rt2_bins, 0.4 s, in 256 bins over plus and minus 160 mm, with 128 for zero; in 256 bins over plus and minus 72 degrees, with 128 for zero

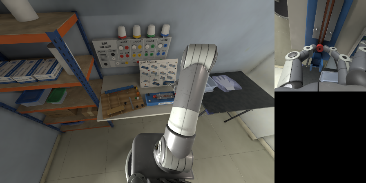R 577 -220 942, 0 0 -100, 96 29 0, 19, tips 0 -24 175, 30 122 160, 0 18 177, -30 118 163. Base. Camera 16 159 1683, 61 1 -79, 2 -100 0

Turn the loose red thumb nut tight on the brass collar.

0 128 128 128 128 128 46 248 128 121 131 128 131 126 128 140 133 128 128 129 128 128 128
